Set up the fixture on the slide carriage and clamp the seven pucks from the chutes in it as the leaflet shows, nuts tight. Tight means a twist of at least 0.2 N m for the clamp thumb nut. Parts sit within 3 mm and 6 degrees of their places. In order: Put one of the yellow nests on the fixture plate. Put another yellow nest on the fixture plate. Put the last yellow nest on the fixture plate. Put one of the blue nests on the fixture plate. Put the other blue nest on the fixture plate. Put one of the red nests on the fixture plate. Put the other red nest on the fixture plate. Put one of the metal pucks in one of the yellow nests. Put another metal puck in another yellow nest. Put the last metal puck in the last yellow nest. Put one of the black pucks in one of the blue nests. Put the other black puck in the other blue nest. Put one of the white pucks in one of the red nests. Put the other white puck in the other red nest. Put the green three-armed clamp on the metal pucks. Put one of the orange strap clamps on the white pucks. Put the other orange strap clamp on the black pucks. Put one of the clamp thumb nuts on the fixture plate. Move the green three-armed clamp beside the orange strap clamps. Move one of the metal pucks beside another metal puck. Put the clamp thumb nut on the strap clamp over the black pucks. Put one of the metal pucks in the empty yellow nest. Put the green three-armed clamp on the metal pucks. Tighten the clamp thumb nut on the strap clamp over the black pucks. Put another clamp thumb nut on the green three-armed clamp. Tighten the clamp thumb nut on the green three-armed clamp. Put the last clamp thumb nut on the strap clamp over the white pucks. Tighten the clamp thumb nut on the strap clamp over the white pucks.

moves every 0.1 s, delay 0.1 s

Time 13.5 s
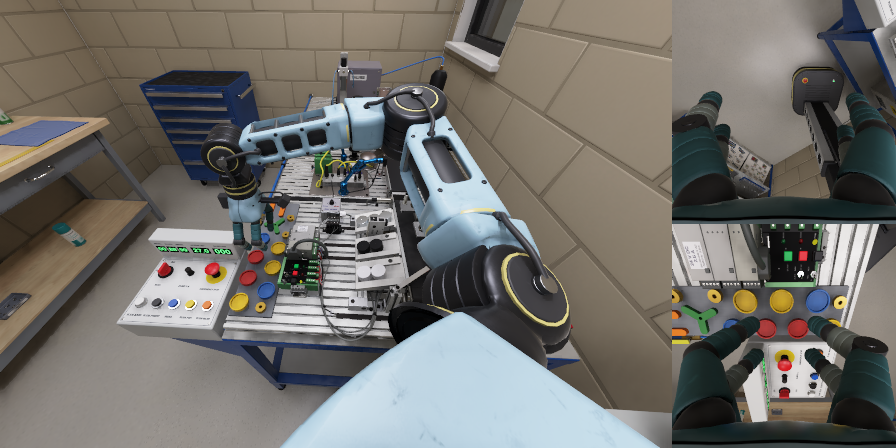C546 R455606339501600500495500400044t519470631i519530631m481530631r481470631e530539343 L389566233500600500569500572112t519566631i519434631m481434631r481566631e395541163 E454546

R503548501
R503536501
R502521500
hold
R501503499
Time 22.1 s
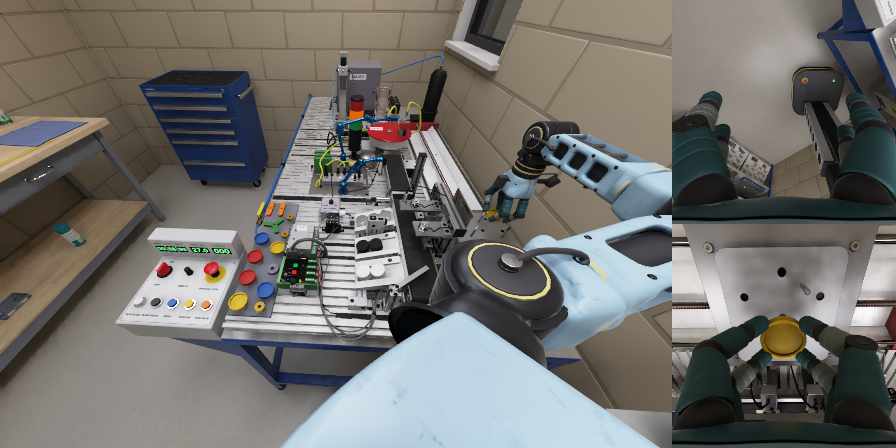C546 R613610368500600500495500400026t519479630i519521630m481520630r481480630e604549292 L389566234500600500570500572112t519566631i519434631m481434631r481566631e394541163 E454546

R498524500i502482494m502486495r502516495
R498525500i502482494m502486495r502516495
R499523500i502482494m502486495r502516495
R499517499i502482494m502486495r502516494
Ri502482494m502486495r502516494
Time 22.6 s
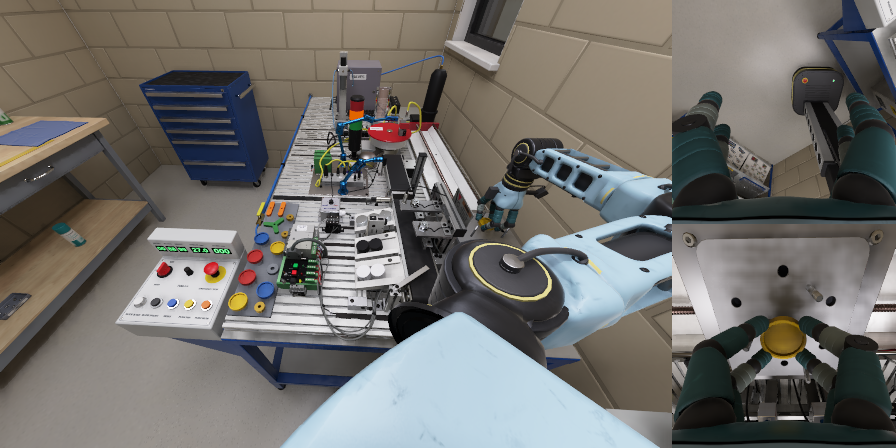C546 R613620368500600500495500400026t519479630i519521630m481520630r481479631e604551293 L389566234500600500570500572112t519566631i519434631m481434631r481566631e394541163 E454546

Ri502482494m502486495r502516494
Ri502482493m502486495r502516494
Ri502482493m502486495r502516494
Ri502482493m502486495r502516494
Ri502482494m502486495r502516494
Ri502482494m502486495r502516494
Ri502482494m502486495r502516494
R499499499i502482493m502486495r502516494
Ri502482493m502486495r502516494
Rt498510497i502482493m502486495r502516494
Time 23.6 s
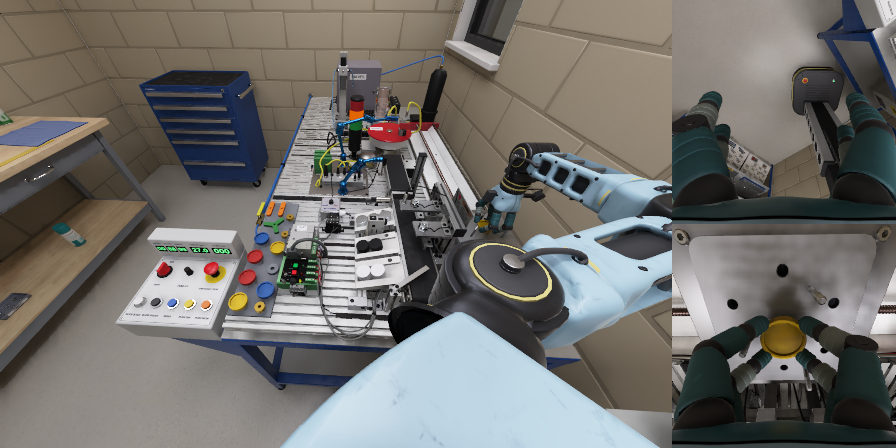C546 R612621368500600500495500400026t519479630i519521630m481520630r481480630e604551293 L389566234500600500570500572112t519566631i519434631m481434631r481566631e394541163 E454546

Ri502482493m502486495r502516494
Ri503482493m503486495r503516494
Ri503482493m503486495r503516494
Rt500511496i500483494m500485494
R500500499
R501501499
hold
R501502499
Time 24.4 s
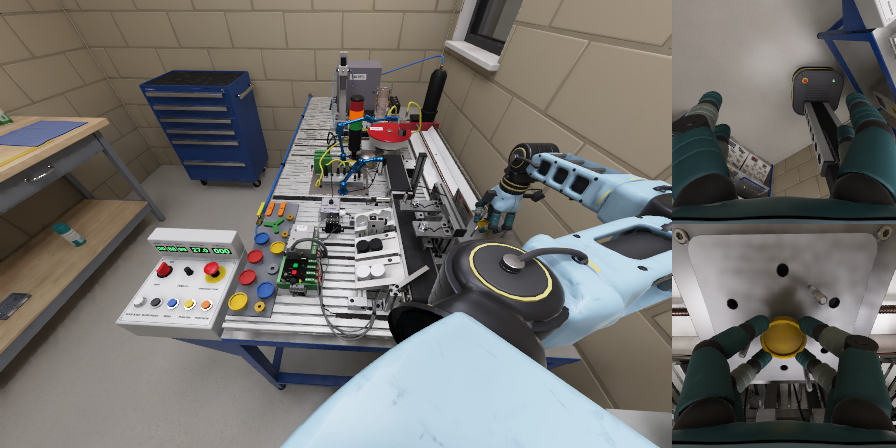C546 R612621368500600500495500400026t520479630i519521630m481519630r481480630e604551294 L389566234500600500570500572112t519566631i519434631m481434631r481566631e394541163 E454546

R500503499
R500504499
R500504498
R500504498
R500505498
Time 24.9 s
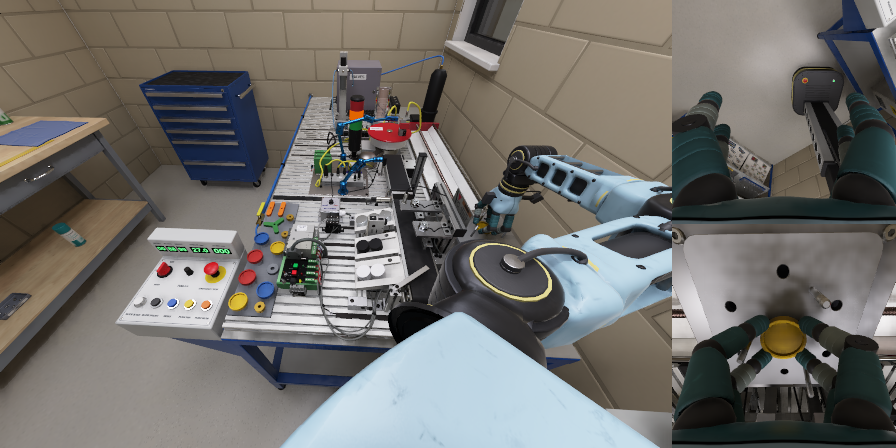C546 R613623368500600500495500400026t520479630i519521630m481519630r481480630e604551294 L389566234500600500569500572112t519566631i519434631m481434631r481566631e394541163 E454546

R500505499
hold
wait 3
R500500499t499505499i500491498m500492498r500508498
R500499499t500499500i500499500m500499500r500499500
R500498499t500498500i500502500m500502500r500498500
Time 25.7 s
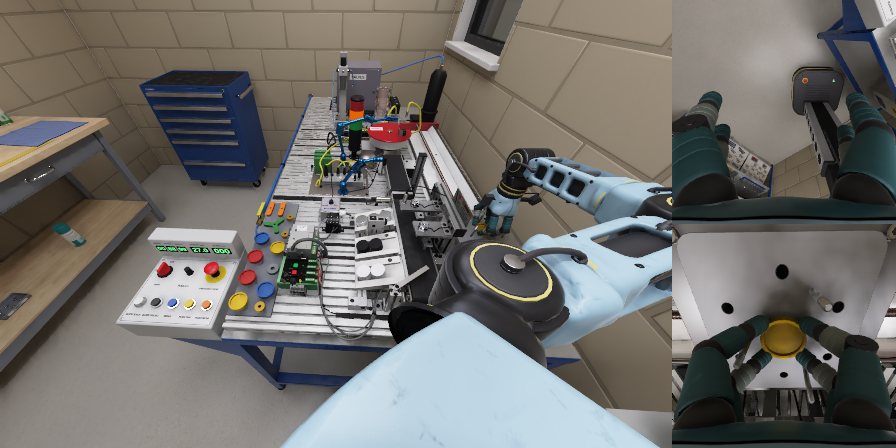C546 R612624368500600500495500400028t520478630i519522631m481520630r481479630e604551294 L389566234500600500569500572112t519566631i519434631m481434631r481566631e394541164 E454546

R501496499t500497500i500504500m500504500r500497500
R501487499
R500475499m500502500
R498459499m500502500r500498500
R496445499t499496500i500503500m500505500r500495500
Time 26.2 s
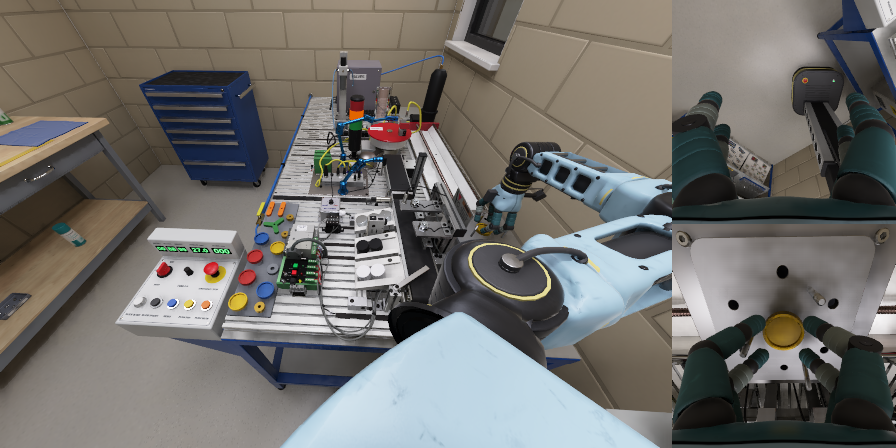C546 R612617368500600500495500400034t520475630i519526631m481524630r481476631e604549293 L389566234500600500570500572112t519566631i519434631m481434631r481566631e394541163 E454546

R493436499i500503500
R488432499i500503500e499484498
R479433500t499498500m500502500e498486502
R469437500t499499501e498490505
R455452501m500501501
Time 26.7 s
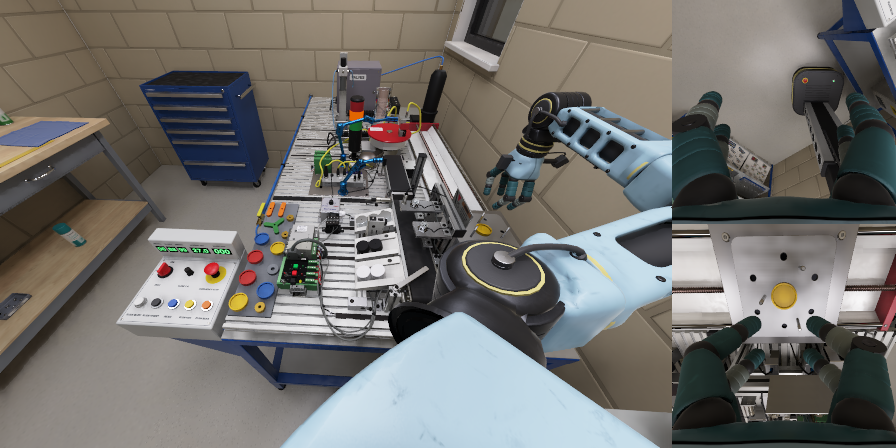C546 R606591368500600500495500400042t519471631i519529631m481529630r481471631e604543292 L389566234500600500569500572112t519566631i519434631m481434631r481566631e394541163 E454546

R443467502
R434483502
R430494502
R428501501
R428506500
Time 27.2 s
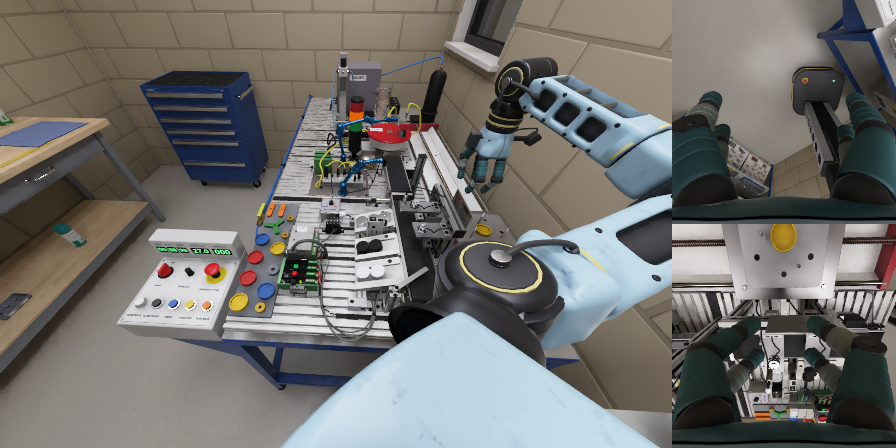C546 R580583369501600500495500400042t518471631i519529631m481529631r481471631e602542298 L389567234500600500570500572112t519566631i519434631m481434631r481566631e394541163 E454546

R428509498e491507526
R428512496
R428514495
R429515494
R429516493
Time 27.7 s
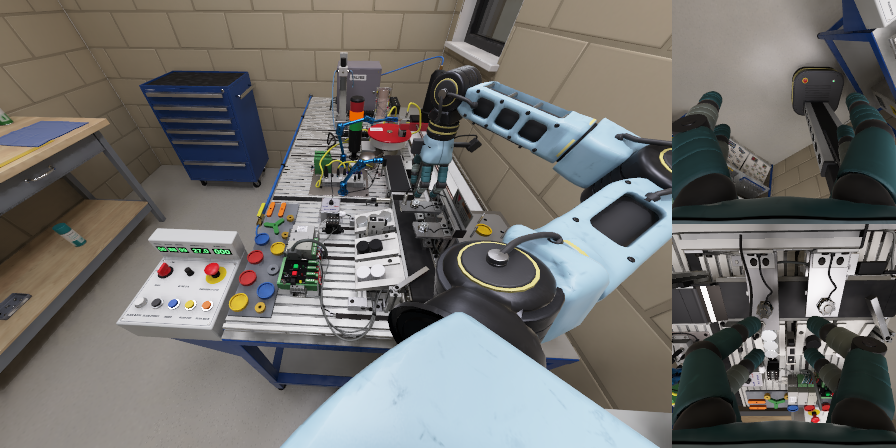C546 R550588368501600500495500400042t518471631i519529631m481529631r481471631e597544310 L389567234500600500569500572112t519566631i519434631m481434631r481566631e394541163 E454546

R429516492
R429515492
R429515492
R429514491
R429514491
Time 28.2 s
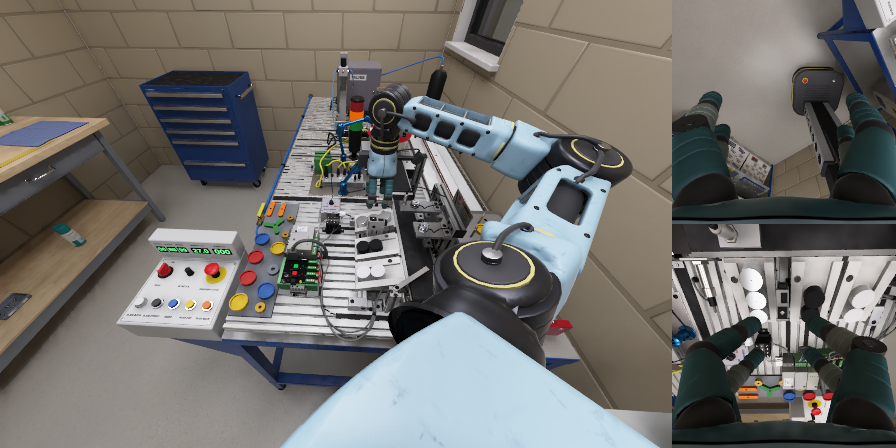C546 R520594366501600500495500400042t518471631i519529631m481529631r481471631e585550327 L389567233500600500570500572112t519566631i519434631m481434631r481566631e394541163 E454546

R429513490
R429513489
R429512489e444518529
R429511489e442515524
R430511489e439515519
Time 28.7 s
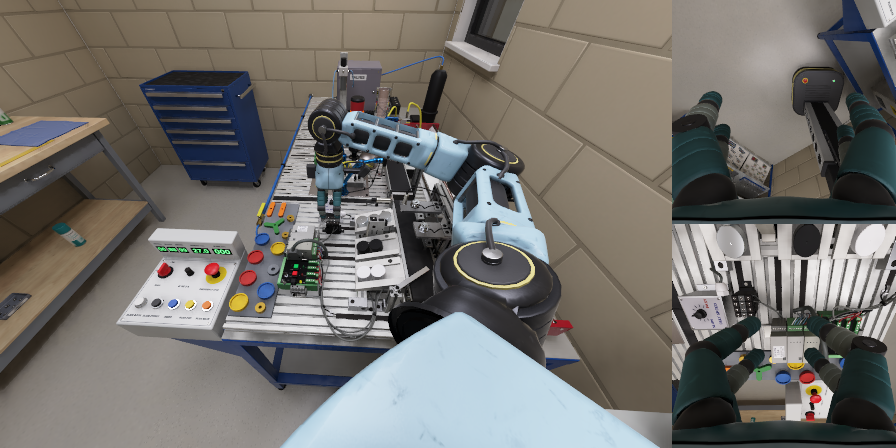C546 R491600362501600499495499400042t518471631i519529631m481529631r481471631e562559340 L389566233500600500570500572112t519566631i519434631m481434631r481566631e395541163 E454546

R430512489e437515514
R431515489
R434520490
R445531491
R458542493
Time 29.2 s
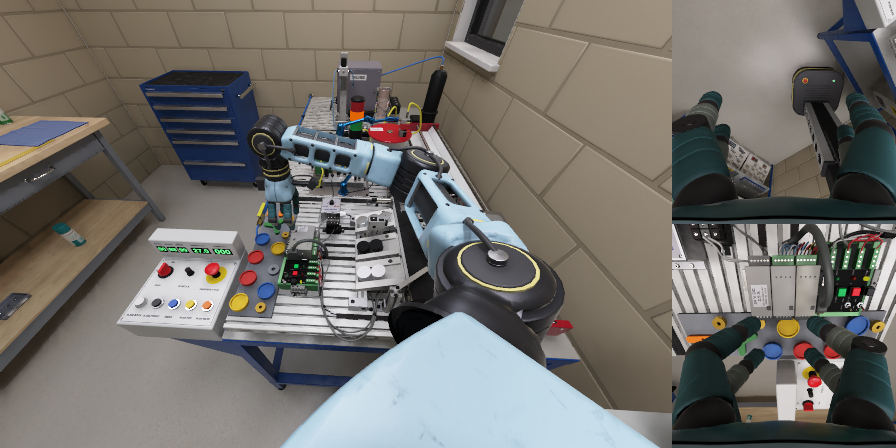C546 R463608358501600499495499400042t518471631i519529631m481529631r481471631e536565344 L389567233500600500570500572112t519566631i519434631m481434631r481566631e395541163 E454546

R475543496
R489536498
R498523499
R501511500
hold
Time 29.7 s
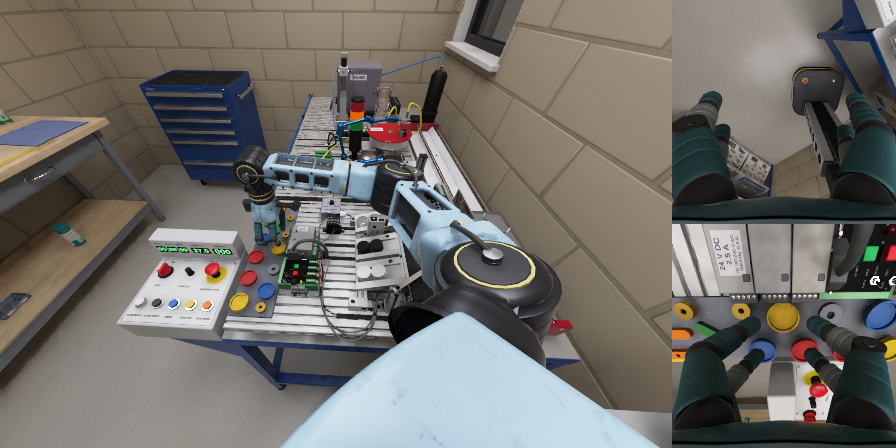C546 R456621357501600500495500400042t518471631i519529631m481529631r481471631e531570342 L389567233500600500570500572112t519566631i519434631m481434631r481566631e395541163 E454546

hold
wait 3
R502500500
hold
hold
hold
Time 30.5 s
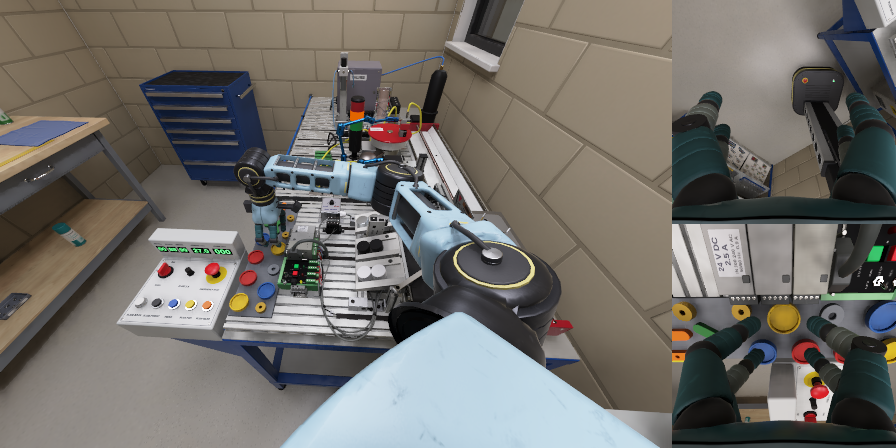C546 R456621357500600500495500400042t518471631i519529631m481529631r481471631e531570342 L389567233500600500570500572112t519566631i519434631m481434631r481566631e395541163 E454546

R501507499
R502515499
R502524500
R502529500
R501529500
R501524499
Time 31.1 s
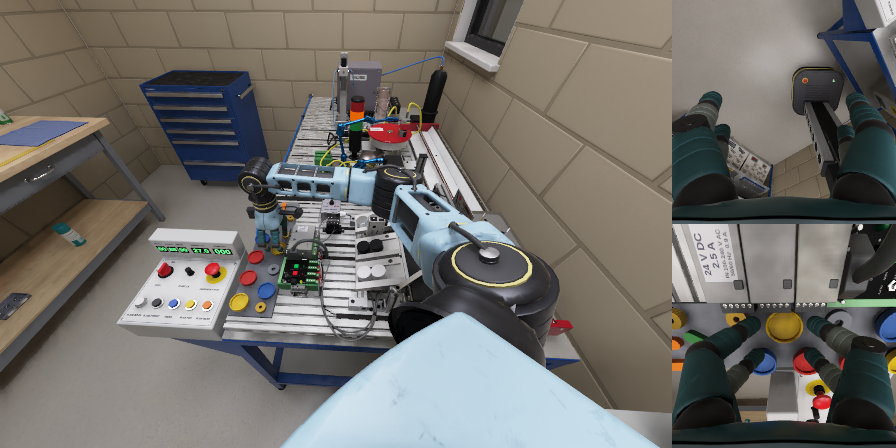C546 R456629357501600500495500400042t518471631i519529631m481529631r481471631e531573342 L389567233500600500570500572112t519566631i519434631m481434631r481566631e395541163 E454546

R501515499
hold
R501502499
Rt500506500i500495501m500493500r500505501
Rt500512500i500489501m500487500r500511501
